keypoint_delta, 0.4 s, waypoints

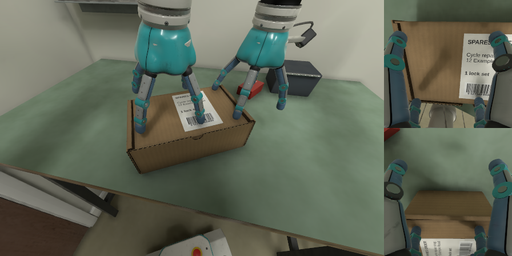R 122 175 272, -2 100 3, -47 2 -88, 126, tips 0 -73 123, 73 0 123, 0 72 124, -73 0 123. L -48 158 220, -12 99 7, 46 -1 89, 126, tips 0 73 123, 73 0 123, 0 -73 123, -72 0 124. Base. Head -16 46. Camera 1064, 0 72 69, 100 0 0

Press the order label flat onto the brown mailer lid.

R520464505498499504500501503t500501500i500500500m500498500r500500500 L465450489499501500505501496t500499500i499500500m500501500r500500499 B500500500 E501500
